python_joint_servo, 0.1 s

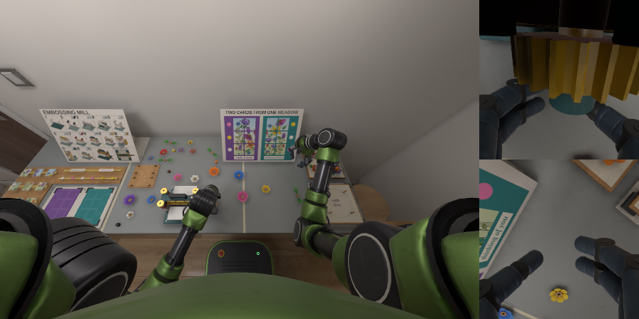R joints 16 10 115 33 -98 137, 525 -284 133, 0 0 -100, -76 -65 0, 31, tips 0 -25 145, 12 24 147, -12 23 146. L joints -27 -25 132 -16 -72 -154, 332 121 31, -4 -1 -100, 100 -2 -4, 27, tips 0 23 145, 12 -21 147, -12 -21 147. Torso joints 609. Base. Head 0 57. Camera 101 0 801, 54 0 -84, 0 -100 0
right.servo_j([0.272, 0.177, 2.013, 0.567, -1.719, 2.389])
right.gripper.move(0.031)
right.move_thumb(0.000, -0.025, 0.145)
right.move_index(0.012, 0.024, 0.147)
right.move_middle(-0.012, 0.023, 0.146)
left.servo_j([-0.469, -0.443, 2.302, -0.274, -1.258, -2.687])
left.gripper.move(0.027)
left.move_thumb(0.000, 0.023, 0.145)
left.move_index(0.012, -0.021, 0.147)
left.move_middle(-0.012, -0.021, 0.147)
torso.move(0.609)
base.move(0.000, 0.000, 0.000)
head.move(0.000, 1.000)

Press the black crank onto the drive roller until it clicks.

right.servo_j([0.271, 0.178, 2.011, 0.567, -1.718, 2.389])
right.move_index(0.012, 0.024, 0.146)
right.move_middle(-0.012, 0.024, 0.146)
left.servo_j([-0.470, -0.427, 2.347, -0.276, -1.315, -2.699])
